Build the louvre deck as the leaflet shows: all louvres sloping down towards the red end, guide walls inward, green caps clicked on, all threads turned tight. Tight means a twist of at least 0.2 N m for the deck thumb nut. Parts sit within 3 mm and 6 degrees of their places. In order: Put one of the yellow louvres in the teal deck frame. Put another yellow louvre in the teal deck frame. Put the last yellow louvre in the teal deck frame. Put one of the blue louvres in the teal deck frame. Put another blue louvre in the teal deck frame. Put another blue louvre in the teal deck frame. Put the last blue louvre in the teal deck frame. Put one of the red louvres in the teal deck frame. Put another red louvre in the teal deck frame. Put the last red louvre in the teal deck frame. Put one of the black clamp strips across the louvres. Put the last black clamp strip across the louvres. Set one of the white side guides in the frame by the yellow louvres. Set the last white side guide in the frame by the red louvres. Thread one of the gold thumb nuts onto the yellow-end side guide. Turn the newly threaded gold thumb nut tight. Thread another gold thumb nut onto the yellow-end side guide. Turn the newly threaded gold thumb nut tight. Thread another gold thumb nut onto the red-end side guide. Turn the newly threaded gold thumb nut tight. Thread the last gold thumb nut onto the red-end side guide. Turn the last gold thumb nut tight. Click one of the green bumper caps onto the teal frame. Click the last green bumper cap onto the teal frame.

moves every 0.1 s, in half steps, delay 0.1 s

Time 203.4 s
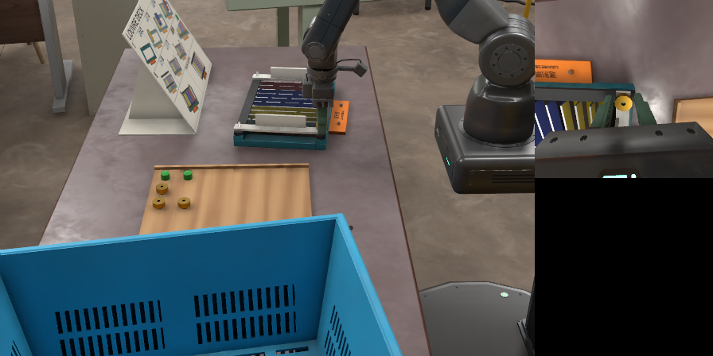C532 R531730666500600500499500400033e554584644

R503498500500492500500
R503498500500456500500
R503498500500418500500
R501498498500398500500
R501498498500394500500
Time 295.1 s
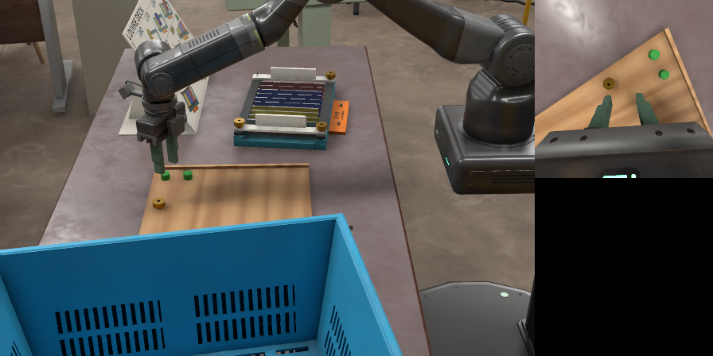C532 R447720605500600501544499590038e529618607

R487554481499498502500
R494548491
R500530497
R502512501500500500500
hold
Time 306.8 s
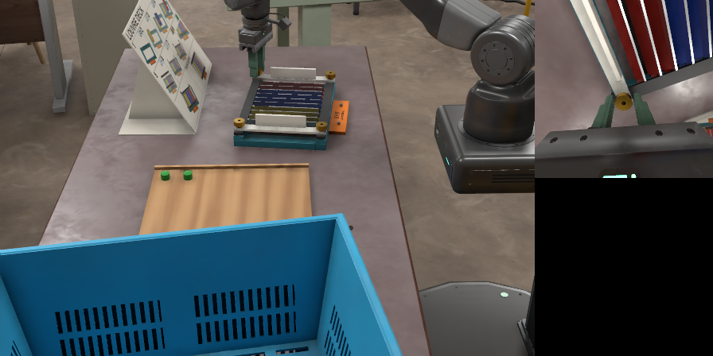C532 R492729745500600500459500409034e545620687

R501496498500492500500
R501496498500454500500
R501498498500412500500
R503498500500390500500
R503498500500386500500
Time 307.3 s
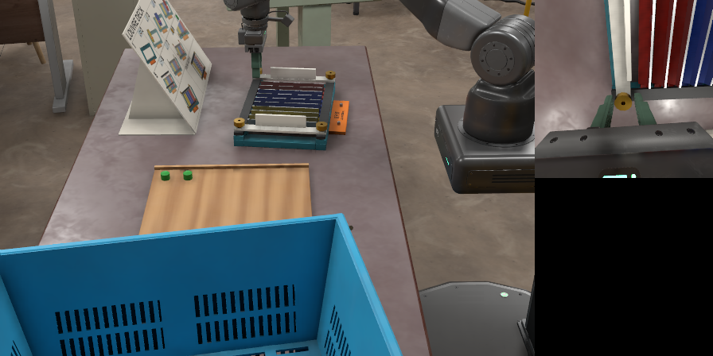C532 R492729744500600499501499400033e544620687

R501496498502386501500
R501498498500386500500
R501498498500386500500
R503498500500386500500
R501496498500386500500
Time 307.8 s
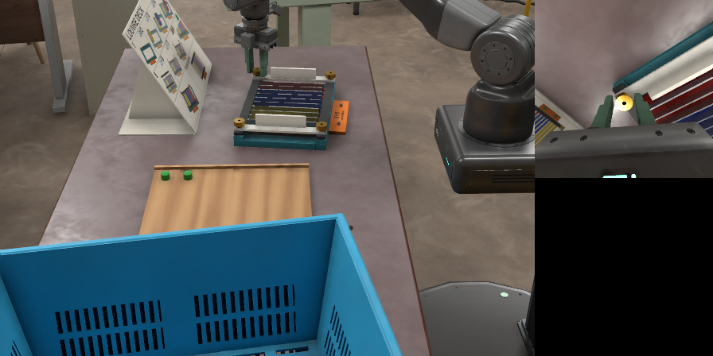C532 R492729745500600500587500451033e544620686

R501496498500386500500
R501498498500386500500
R504498498500386500500
R502498497500386500500
R501498498500386500500
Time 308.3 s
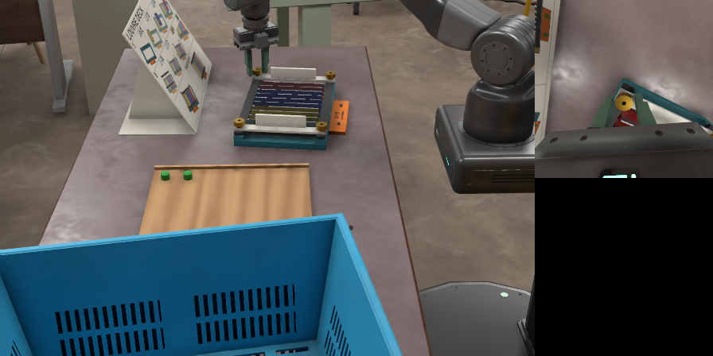C532 R493729745500600500586500551033e544620686

R501498498500386500500
R501498498500386500500
R501496498500386500500
R501498498500386500500
R501498498500386500500
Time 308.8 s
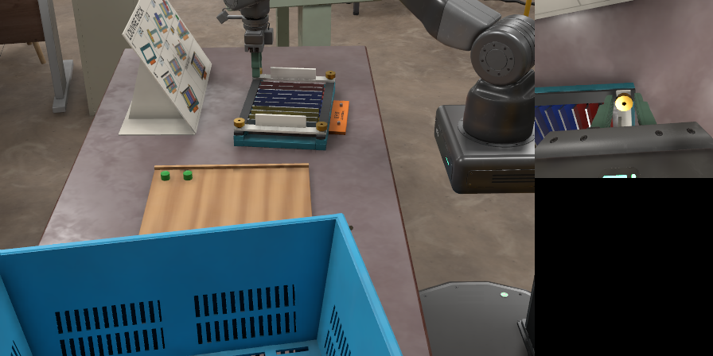C532 R492729745500600500499500600033e544620686

R503498500500384500500
R503496500500384500500
R502498497502386501500
R501498498502386501500
R501498498500386500500
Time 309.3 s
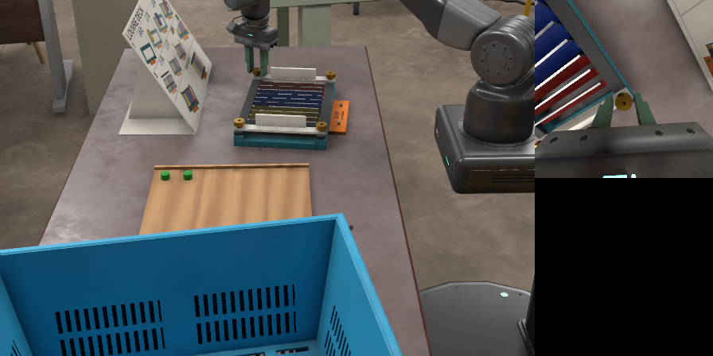C532 R492729745500600500413500549033e545620686

R501498498500386500500
R501498498500394500500
R501496498500432500500
hold
hold
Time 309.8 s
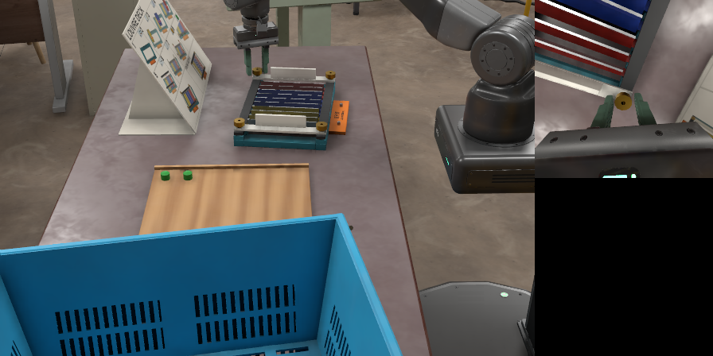C532 R492729745500600500405500469033e544620687

R502498497500500500467
hold
hold
hold
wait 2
R501498498502508501500
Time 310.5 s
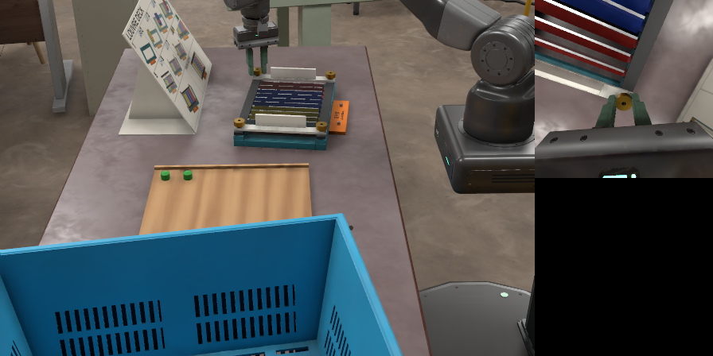C532 R493729745500600500405500469024e544620686

R501498498502546501500
R501498498500588500500
R501498498500610500500
R501498498502614501500
R501498498502614501500
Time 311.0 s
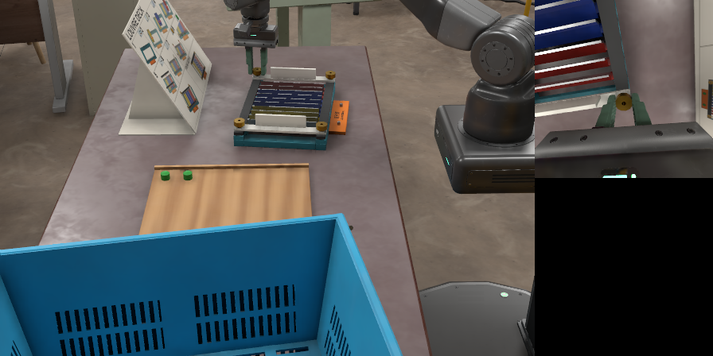C532 R493729745500600500405500532024e544620686

R501498498500614500500
R501498498500614500500
R501498498502616501500
R501498498502616501500
R501498498500614500500
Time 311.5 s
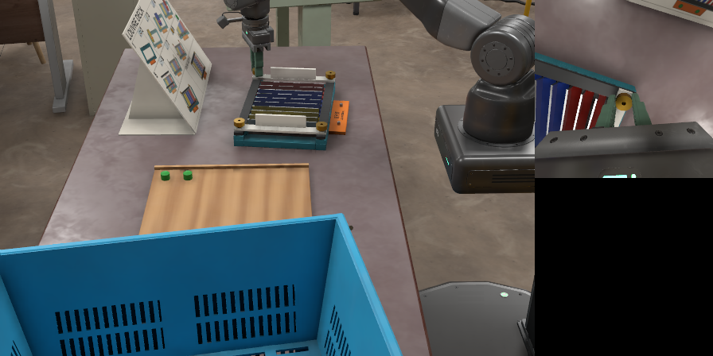C532 R492729745500600500481500598024e544620686

R501498498500614500500
R501498498500614500500
R501498498500614500500
R501498498500614500500
R502498497500614500500
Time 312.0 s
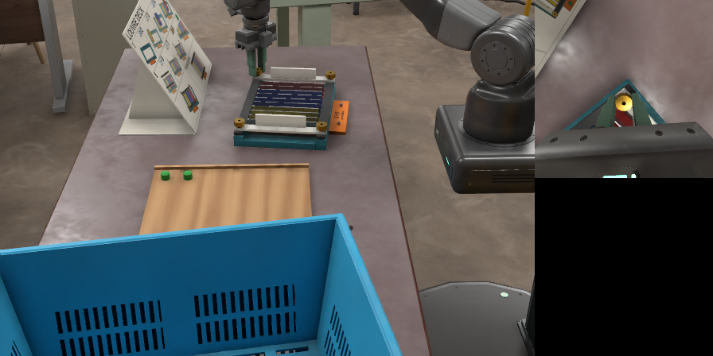C532 R492729745500600500575500566024e544620687

R502498497500614500500
R502498497500614500500
R502498497500614500500
R501498498500614500500
R500498497500616500500
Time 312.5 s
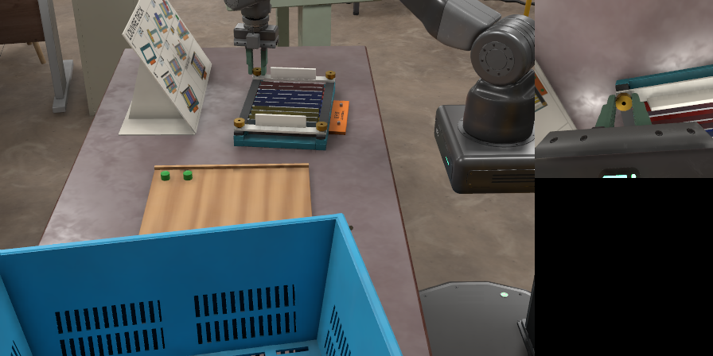C532 R493729745500600500598500478024e545620687

R500498497500616500500
R500498497500614500500
R500498497500614500500
R500498497500614500500
R500498497500614500500
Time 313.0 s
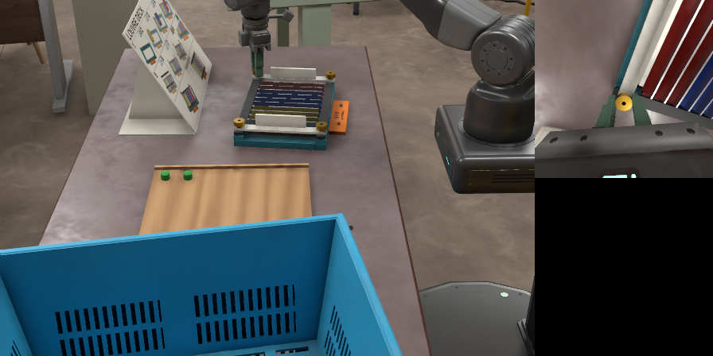C532 R493729745500600500519500402024e544620687

R500498497500606500500
R500498497500568500500
R500498497500526500500
hold
hold
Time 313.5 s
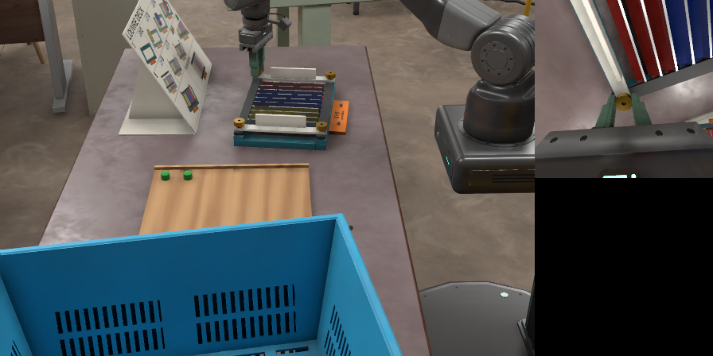C532 R493729745500600500459500409024e544620687

R501498498500498500510
R501498498500498500509
hold
hold
R501498498500492500500
R501498498500454500500
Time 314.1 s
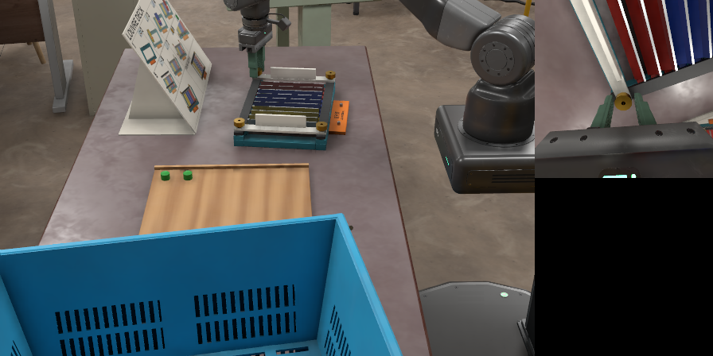C532 R492729745500600500460500408033e544620686

R501498498500412500500
R501498498500390500500
R501498498500386500500
R503498500499386502500
R503496500499386502500
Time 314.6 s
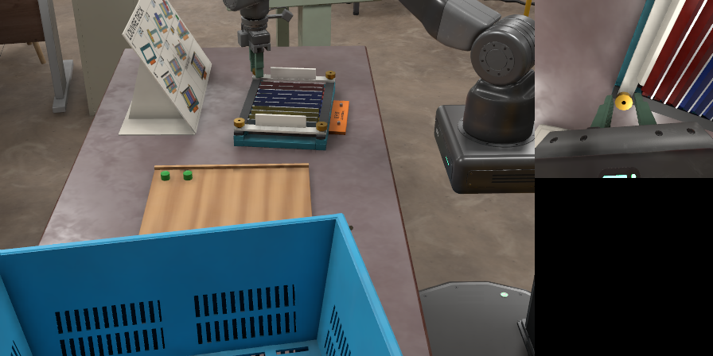C532 R492730745501600500542500409033e544620686

R503496500500386500500
R502498497502386501500
R502498497500386500500
R501498498500386500500
R501498498500386500500
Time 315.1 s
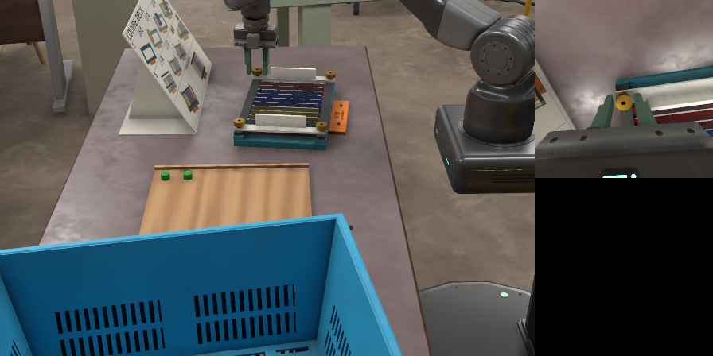C532 R493729745500600500600500491033e544620687

R501498498500386500500
R501496498500386500500
R501498498500386500500
R501498498500386500500
R501498498500386500500
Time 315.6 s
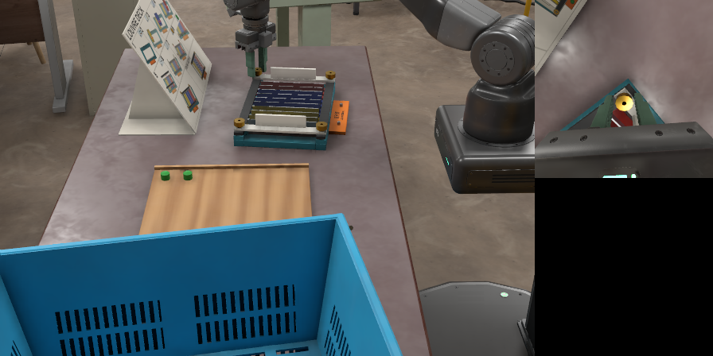C532 R492729745500600500558500581033e544620687

R501498498500386500500
R502498497500386500500
R504498498502386501500
R503498500502386501500
R501498498500386500500
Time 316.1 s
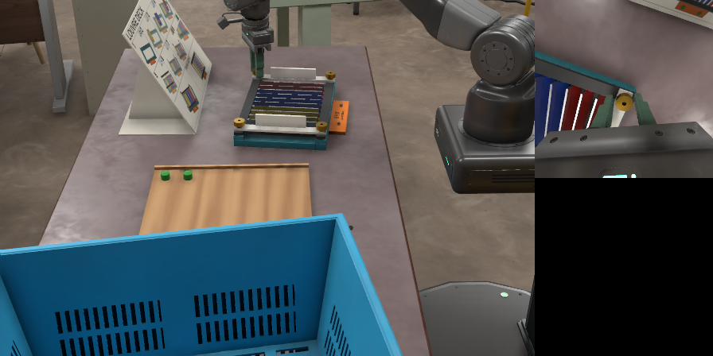C532 R493729745500600500459500591033e544620686

R501498498500386500500
R501498498500386500500
R501496498500386500500
R501498498500386500500
R501498498500392500500
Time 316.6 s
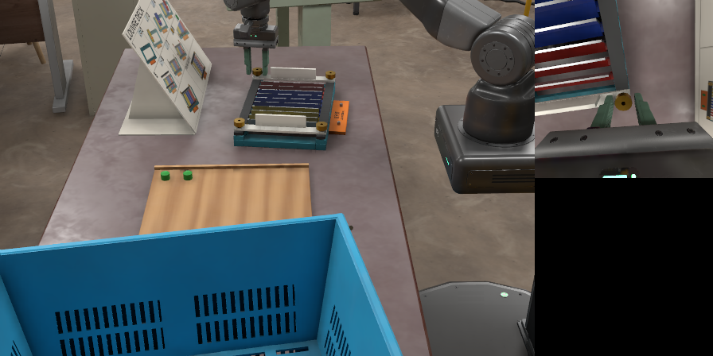C532 R492729745500600500400500510033e544620687

R501498498500432500500
R501498498502474501500
hold
R504496498500500500467
hold
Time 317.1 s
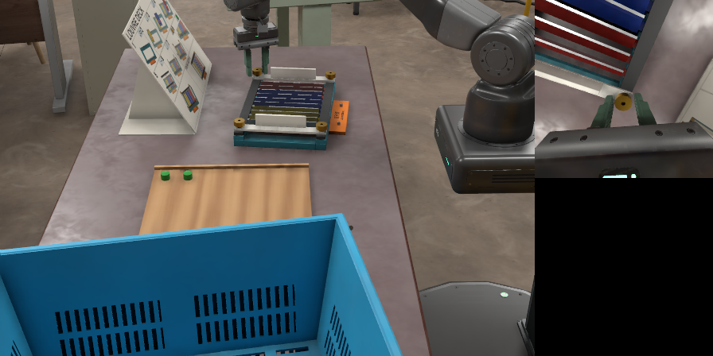C532 R492729745500600500405500469033e544620686

R501498498
hold
R501498498500508500500
R501498498500548500500
R501498498500588500500
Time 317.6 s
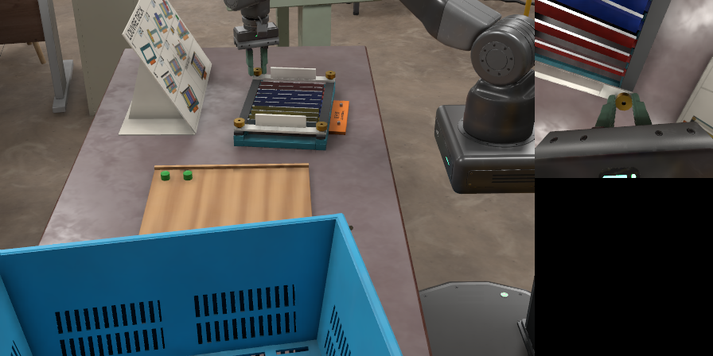C532 R493729745500600500403500475025e544620686

R501498498500610500500
R501498498500614500500
R501498498500614500500
R501498498500614500500
R501498498500614500500
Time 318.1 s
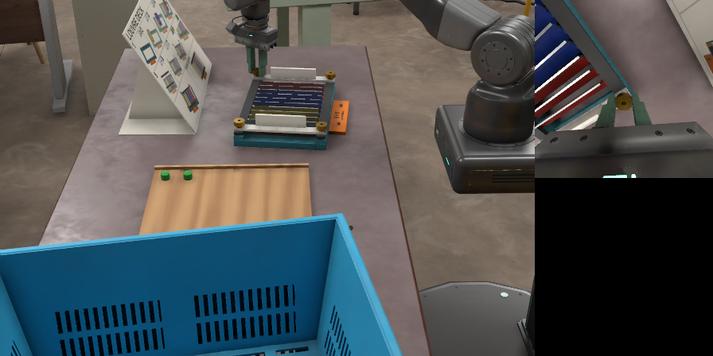C532 R493729745500600500426500568025e544620687

R501498498500614500500
R501498498500614500500
R501498498500614500500
R501498498500614500500
R501498498500614500500
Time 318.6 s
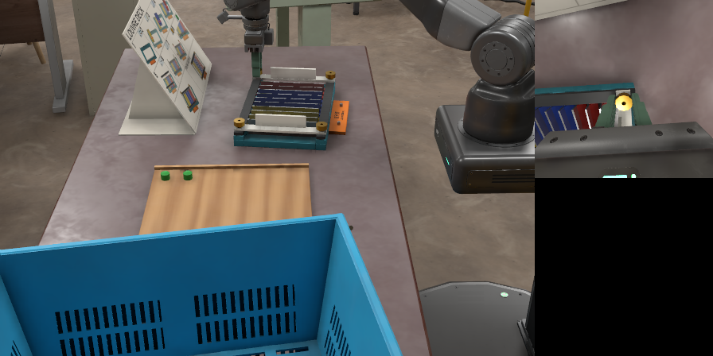C532 R492729745500600500522500598025e544620687

R501498498500616500500
R501498498500616500500
R501498498500614500500
R501500498500614500500
R501500498500614500500
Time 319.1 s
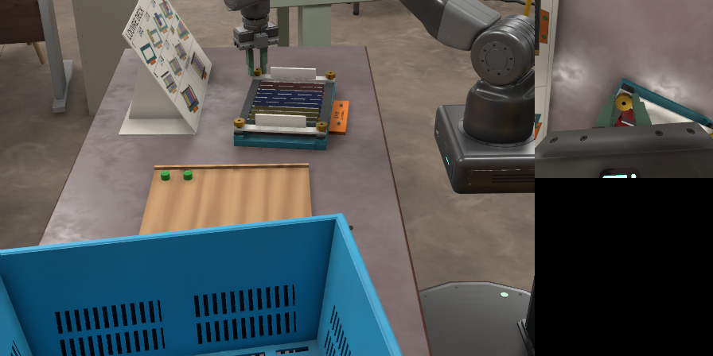C532 R493729745500600500595500530024e544620687

R501500498500614500500
R501500498500614500500
R500500497500614500500
R500500497500614500500
R500500497500614500500
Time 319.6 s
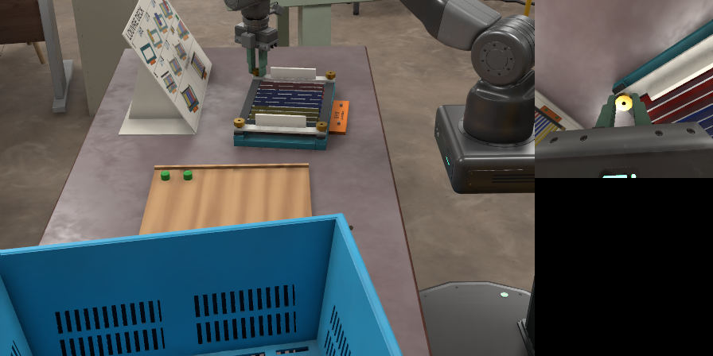C532 R493729745500600500574500432024e544620687

R500500497500614500500
R500500497500614500500
R500500497500614500500
R500500497500608500500
R500500497500568500500
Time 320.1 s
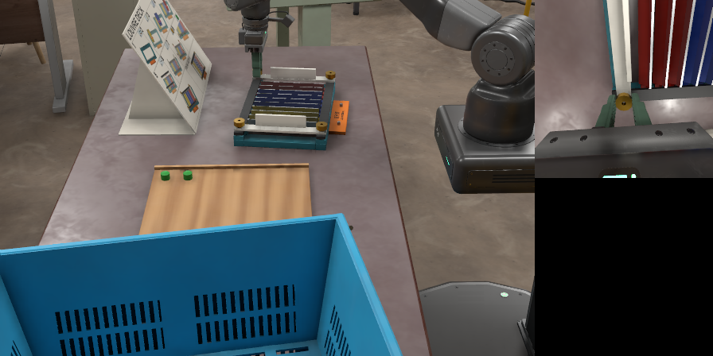C532 R493730745500600500479500402024e544620687

R501500498500526500500
hold
hold
R500500497500498500510
R500500497500498500509
hold
